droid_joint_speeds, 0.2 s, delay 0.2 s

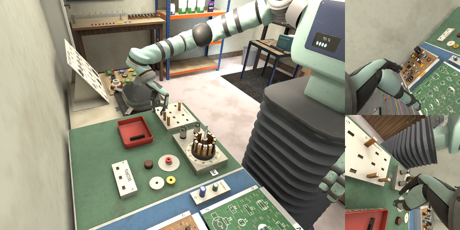R joints 43 49 -37 61 138 -112 -106, 479 -306 107, 28 29 -92, -79 61 -5, 9, tips 13 24 105, 13 54 106, 6 37 62. L joints 54 83 -44 139 88 -95 100, 398 243 317, 0 0 -100, -100 0 0, 81, tips 13 10 103, 18 -89 104, 3 -90 105. Torso joints 328. Base. Camera 715 301 562, -36 -72 -59, -90 43 2

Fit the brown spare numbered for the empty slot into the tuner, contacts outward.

[0.02, -0.02, -0.18, 0.13, 0.09, -0.58, -0.41, 0.89, 0.000, 0.000, 0.000, 0.000, 0.000, 0.000, 0.000, 0.000, 0.000, 0.00, -0.01, 0.00, 0.00, 0.00, 0.00, 0.00, 0.00, 0.000, 0.000, 0.000, 0.000, 0.000, 0.000, 0.000, 0.000, 0.000, 0.000, 0.000, 0.000, 0.00]
